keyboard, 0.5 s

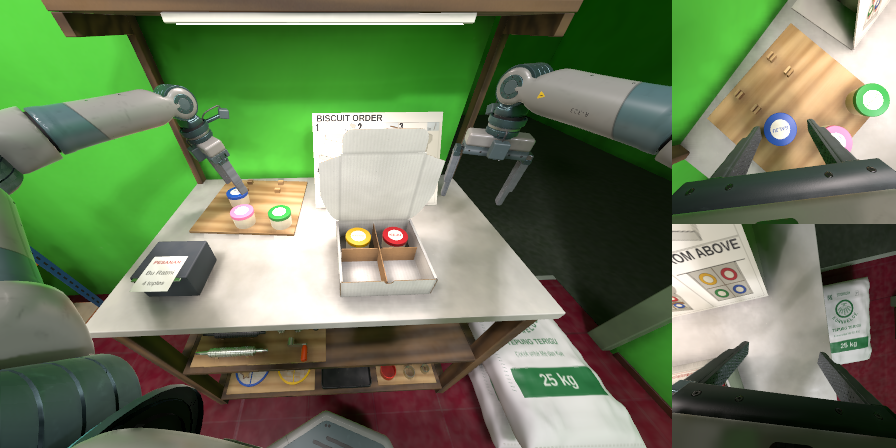R 370 348 511, 0 100 0, 95 0 -31, 128. L -326 386 625, 19 97 18, 73 -1 -68, 86. Base. Camera 1294, 0 67 75, 100 0 0

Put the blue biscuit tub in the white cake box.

L> w1
